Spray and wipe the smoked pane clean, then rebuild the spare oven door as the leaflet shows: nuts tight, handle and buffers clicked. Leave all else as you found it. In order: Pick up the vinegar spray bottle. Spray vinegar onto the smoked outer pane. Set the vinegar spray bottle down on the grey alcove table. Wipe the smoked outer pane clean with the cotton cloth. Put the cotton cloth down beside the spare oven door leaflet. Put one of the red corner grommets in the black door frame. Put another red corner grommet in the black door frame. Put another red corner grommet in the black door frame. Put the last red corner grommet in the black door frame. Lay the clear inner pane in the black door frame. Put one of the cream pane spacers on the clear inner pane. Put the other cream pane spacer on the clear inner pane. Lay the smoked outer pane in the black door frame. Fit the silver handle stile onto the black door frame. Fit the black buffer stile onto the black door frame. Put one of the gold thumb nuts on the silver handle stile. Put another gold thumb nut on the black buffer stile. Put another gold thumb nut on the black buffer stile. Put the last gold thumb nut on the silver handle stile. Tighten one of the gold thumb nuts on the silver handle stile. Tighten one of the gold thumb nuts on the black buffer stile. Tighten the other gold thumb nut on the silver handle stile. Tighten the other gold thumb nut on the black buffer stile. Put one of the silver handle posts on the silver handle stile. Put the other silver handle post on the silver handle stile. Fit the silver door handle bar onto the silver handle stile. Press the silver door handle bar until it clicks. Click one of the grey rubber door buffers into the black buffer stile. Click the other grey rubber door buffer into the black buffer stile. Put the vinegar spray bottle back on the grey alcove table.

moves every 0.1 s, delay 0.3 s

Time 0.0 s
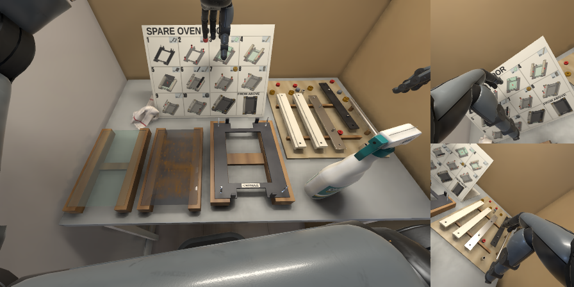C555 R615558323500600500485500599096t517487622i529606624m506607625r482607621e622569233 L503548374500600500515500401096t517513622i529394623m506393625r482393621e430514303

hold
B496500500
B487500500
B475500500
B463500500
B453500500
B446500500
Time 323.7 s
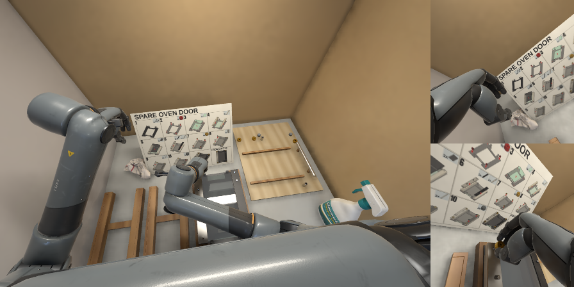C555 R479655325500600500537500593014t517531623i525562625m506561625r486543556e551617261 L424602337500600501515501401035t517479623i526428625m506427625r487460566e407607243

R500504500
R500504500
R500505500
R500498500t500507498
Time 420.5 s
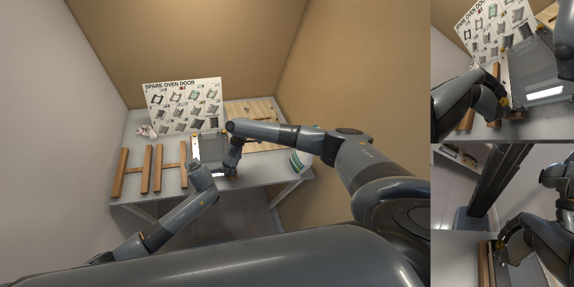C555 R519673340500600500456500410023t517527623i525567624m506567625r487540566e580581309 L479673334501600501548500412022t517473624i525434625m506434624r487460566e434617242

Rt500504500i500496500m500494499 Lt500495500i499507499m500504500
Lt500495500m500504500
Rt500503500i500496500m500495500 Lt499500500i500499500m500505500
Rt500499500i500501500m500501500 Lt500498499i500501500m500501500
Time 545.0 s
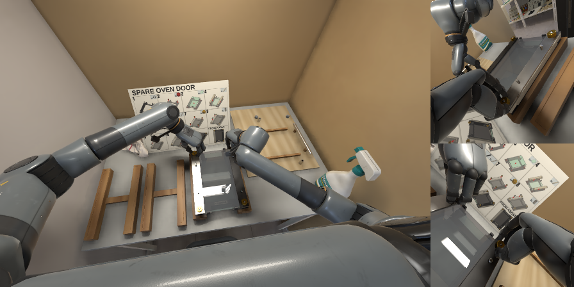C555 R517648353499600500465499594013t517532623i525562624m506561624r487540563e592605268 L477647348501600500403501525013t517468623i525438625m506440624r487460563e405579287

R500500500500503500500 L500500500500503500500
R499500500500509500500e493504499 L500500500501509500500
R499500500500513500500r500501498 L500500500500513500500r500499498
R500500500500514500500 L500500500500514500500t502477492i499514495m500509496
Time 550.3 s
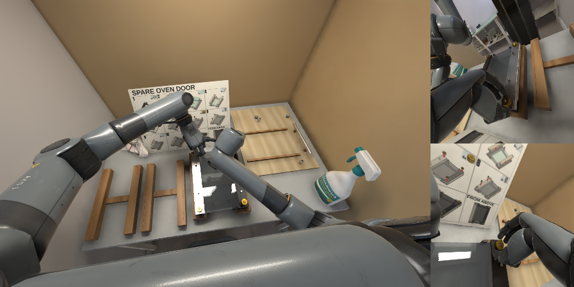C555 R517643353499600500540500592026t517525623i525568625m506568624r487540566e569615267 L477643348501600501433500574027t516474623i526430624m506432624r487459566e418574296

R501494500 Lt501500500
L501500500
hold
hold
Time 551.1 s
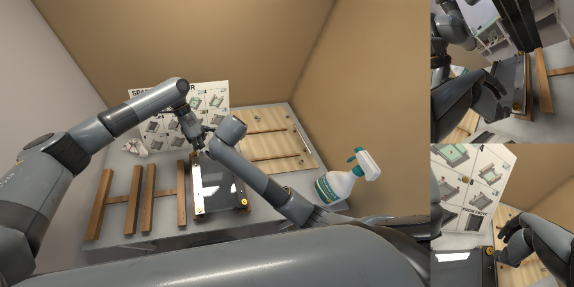C555 R517633353499600500540500592026t517525623i525568625m506568624r487540566e569614270 L477633349501600501433500574026t517474623i525432624m506432624r487459567e416573296

R500500500 Le518525490
Le520524490
Le520520491
hold
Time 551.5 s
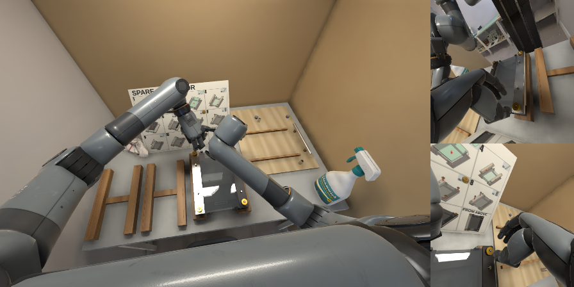C555 R517633353499600500540500592026t517525623i525568625m506568624r487540566e569614270 L478633349502600500433501574026t517474623i525432624m506432624r487459567e422585292

hold
hold
R511500499500502500500i500498500m500498500 L493494499500492500500e486500495
R525501497500506500500t500502500m500499500 L485487497500481500500e468499489
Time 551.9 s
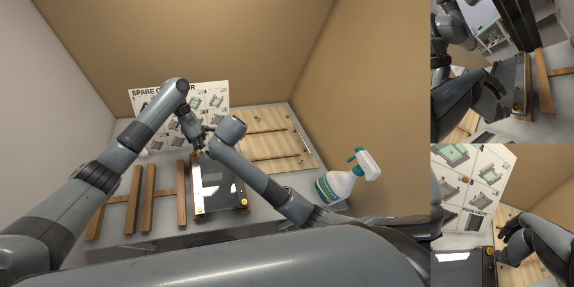C555 R517633353499600500540500592026t517525623i525568625m506568624r487540566e568614270 L477633349502600500432501574026t517474623i525432624m506432624r487459567e427590289

R542501494500510500500t500509499i500495499m500496499r500500498 L475478494500469500500e455502477
R555501492500514500500t499500500i500499500m500499500r500500501 L468471492500460500500e455508466
R562502491500516500500t500506499i500496499m500496499r500500499 L465468490499454500500
R565502491500516499500t500497501i500502501m500501501r500500501 L464468491499452500500
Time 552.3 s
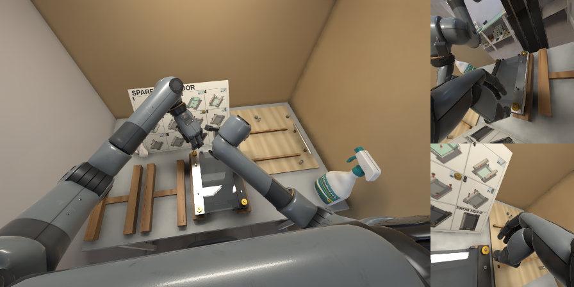C555 R524633352499600500545500589024t517526623i525567625m506567624r487540566e573614265 L473629348501600501419500559026t517474623i525432624m506432624r487459567e415590284

R566502491500516499500 L463473492500452500500
R565503492500516499500e518494479 L462481492500451500500e480510453
R565502492500516499500m500501500e517493481 L461489492499451500500e487512453
R565503492500516499500e513494483 L461495493500451500500e493511455
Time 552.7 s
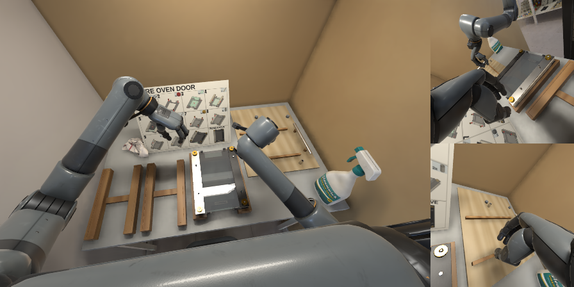C555 R552634349499600500565500576019t517530623i525565625m506565624r487540566e581613254 L457615344500600501400500494026t517474623i525432624m506432624r487459567e400594265

R561508492500515500500e510495485 L462498493500453500500e499512459
R555513493500513500500e508496487 L464498493500456500500e509515467
R541516495500509499500 L472499495500465500500e511513478
R526515497500506499500 L481500497500476501500
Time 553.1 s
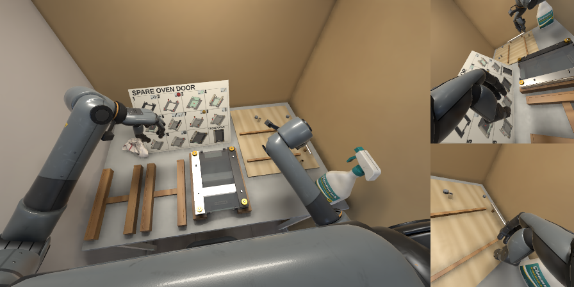C555 R580636346499600500581500558022t517527624i525566625m506566625r487540567e588611246 L440611341500600500431501428026t517474623i525432624m506432624r487459567e397600246

R512510499 L490500499500488501500
hold
hold
hold
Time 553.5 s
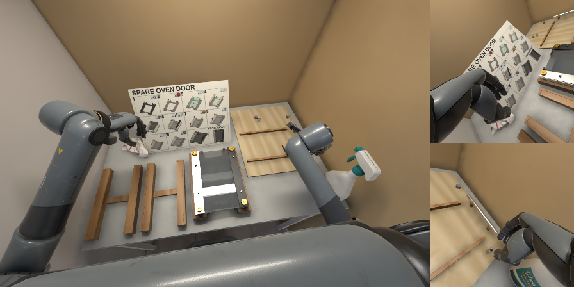C555 R596642344499600500588501548022t517527624i525566625m506566625r487540567e589610243 L429610339501600501470501404026t517474623i525432624m506432624r487459567e400603239

hold
hold
R501508500
R501518500
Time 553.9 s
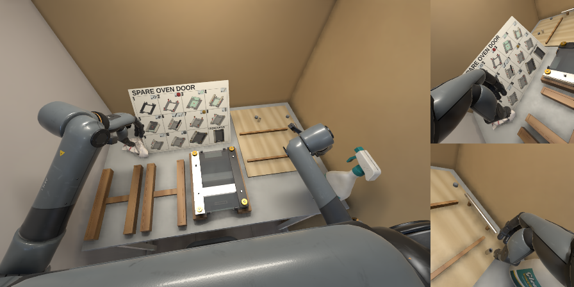C555 R596642344499600500588500548022t517527624i525566625m506566625r487540567e589610243 L429610339500600501471501404026t517474623i525432624m506432624r487459567e400603239

R502525499
R502528499
R501524500
R500518500
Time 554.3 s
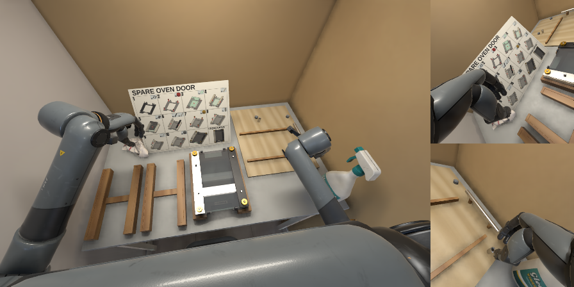C555 R597649344499600500588500548022t517527624i525566625m506566625r487540567e588610242 L429611339500600501471501404026t517474623i525432624m506432624r487459567e400603239

R500512500
R500509499
R500505499
R500502500
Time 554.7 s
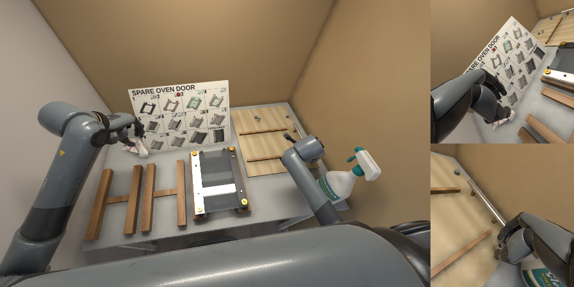C555 R597658344499600500588500548022t517527624i525566625m506566625r487540567e587611241 L429610339500600501471501404026t517474623i525432624m506432624r487459567e400603239

hold
hold
hold
Rt500505500i499493500m500495500
hold
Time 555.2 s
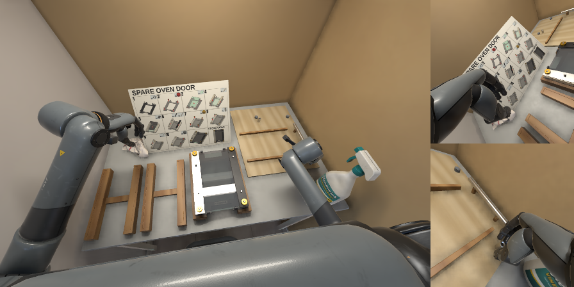C555 R597659344499600500588500548022t517527624i525566625m506566625r487540567e586611241 L429611339500600501471501404026t517474623i525432624m506432624r487459567e400603239

Rt500505500i499493499m500495500
Rt500505500i499492499m500495500
Rt500504500m500495500
Rt499500500i500498500m500495500
Rt500502499i500499499m500499499
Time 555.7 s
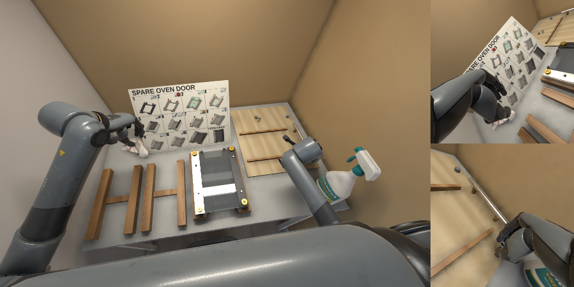C555 R597659344499600500588500548010t517533624i525558625m506560625r487540567e586611241 L429610339500600501471501404026t517474623i525432624m506432624r487459567e400603239

Rt501506498i500498499m500498499r500500499
Rt501508498r500500497
Rm500498499
Ri500497499r500500497
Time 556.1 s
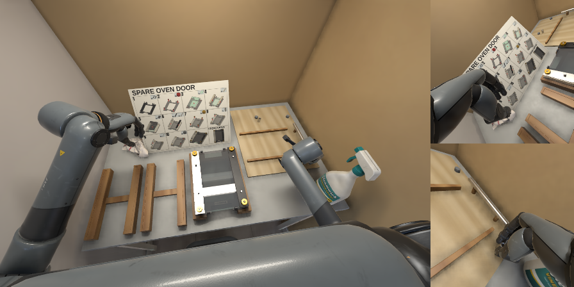C555 R597659344499600500588500548007t517534624i524556624m506558625r487540566e586611241 L429610339500600501471501404026t517474623i525432624m506432624r487459567e400603239

Rt500504499m500497498r500500497
Rr500500497
hold
Rt500505499r500501498
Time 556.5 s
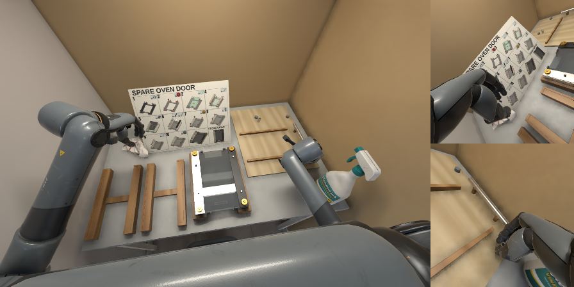C555 R597659344499600500588500548005t517535623i524556625m506558625r487540563e586611241 L429610339500600501471501404026t517474623i525432624m506432624r487459567e400603239

hold
hold
R500489500e505498501
R500475500e506497502
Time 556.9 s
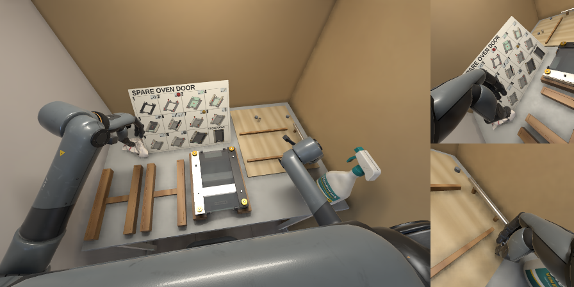C555 R597659344499600500588500548006t517535624i524556624m506558624r487541560e586611241 L429610339500600501471501404026t517474623i525432624m506432624r487459567e400603239

R499459500e506497504
R495450500500499500500e505497507
R481457500499495500500t501506498r500501499e502499508
R463472501499491500500t501507498i500497499e499501508
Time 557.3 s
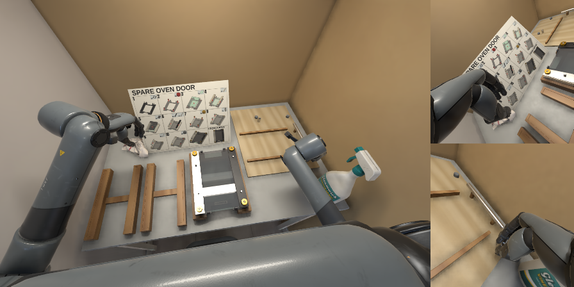C555 R597649344499600501588500548006t517535624i524556624m506558624r487541560e588610242 L429610339500600501471501404026t517474623i525432624m506432624r487459567e400603239

R448486501500487500500t501508498i500496499m500496499r500501498
R440495501500485500500t501507498
R436498502500484500500
R436498502500483500500r500500499e491505513
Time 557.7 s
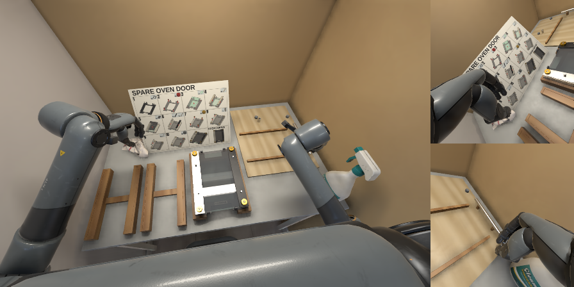C555 R582636344500600500581500559005t517535623i524556624m506558624r487542558e588610245 L429611339500600501471501404026t517474623i525432624m506432624r487459567e400603239

R436499501500483500500e491504515
R437500499500483500500e489504515 L500500500
R439500492501480501500e493503508
R441501483501475501500e499501501
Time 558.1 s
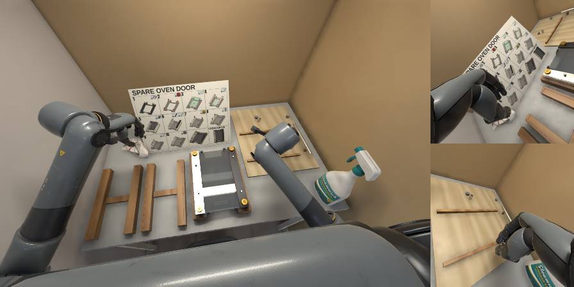C555 R554635344501600501564499577005t517535623i524555625m506558625r486542557e584612250 L429611339500600501471501404026t517474623i525432624m506432624r487459567e400603239

R444502473500470501500e506498494
R447503466500467501500e512495491
R449504462500466502500e514494492
R449505462500466501500e513494497
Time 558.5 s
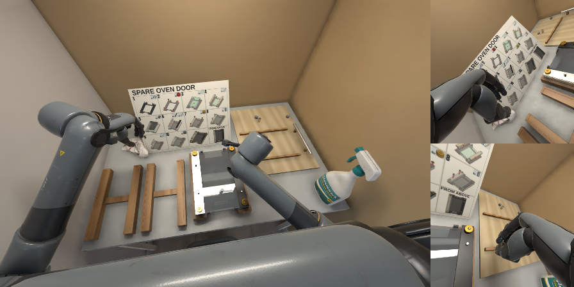C555 R528635337500600502532498595005t517535623i524555625m506558625r486542557e583613252 L429611339500600500471501404026t517474623i525432624m506432624r487459567e400603239

R449505462500466501500e509495503
R450504463500466501500
R454504467500469501500
R461503472500473502500
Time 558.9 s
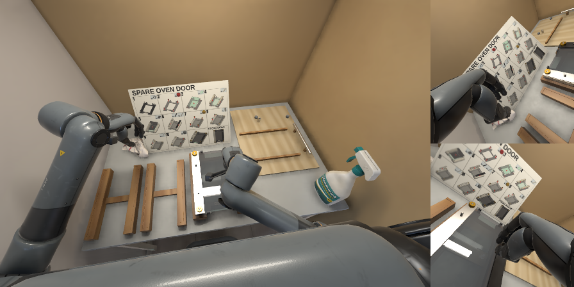C555 R505637320499600503481497598005t517535623i524555625m506558625r486542557e587611251 L429611339500600501471501404026t517474623i525432624m506432624r487459567e400603239

R470502478499479502500
R479502484499485501500
R489501492
R497500498500498500500
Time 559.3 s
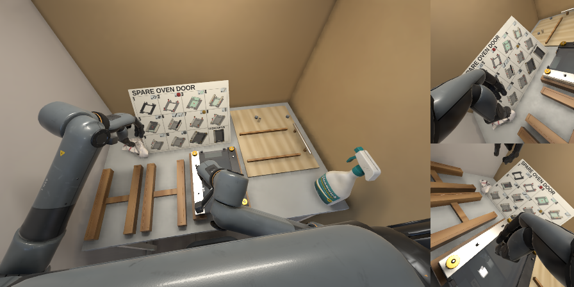C555 R488638308497600502444496583005t517535623i524555625m506558625r486542557e586611256 L429611339500600501471501404026t517474623i525432624m506432624r487459567e400603239

hold
hold
R500500500500500501500
R499501499
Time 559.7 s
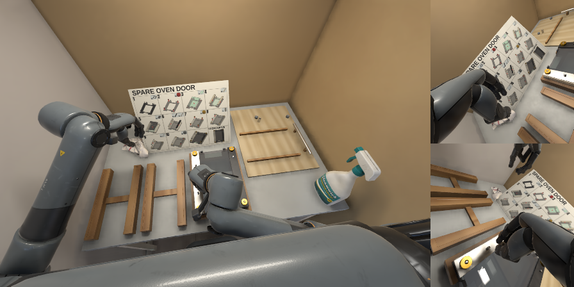C555 R485638305497600502438496578005t517535623i524555625m506558625r486542557e585611257 L429611339500600501471501404026t517474623i525432624m506432624r487459567e400603239

R498502497
R497502496
R497502497500500501500
R497502497
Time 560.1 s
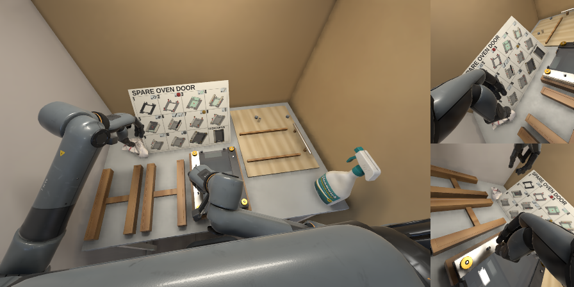C555 R485638305496600502438496578005t517535623i524555625m506558625r486542557e585611257 L429611339500600501471501404026t517474623i525432624m506432624r487459567e400603239

R498502497
R498502497
R497502497501500501500
R498503498
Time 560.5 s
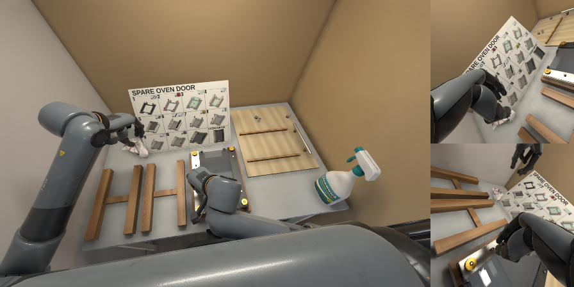C555 R483639303495600502438495578005t517535623i524555625m506558625r486542557e585611256 L429611339500600501471501404026t517474623i525432624m506432624r487459567e400603239

R499504499
R500505499
R500505500
R500505500
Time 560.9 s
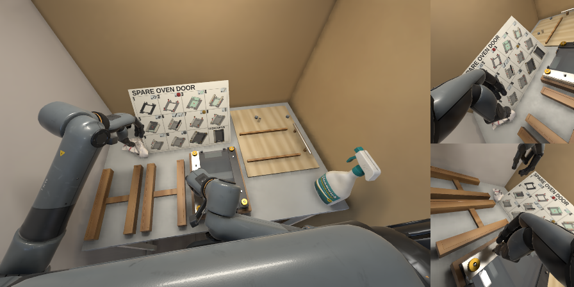C555 R483641303494600503438494578005t517535623i524555625m506558625r486542557e585612255 L429611339500600501471501404026t517474623i525432624m506432624r487459567e400603239

R500504500
hold
R500501500
hold
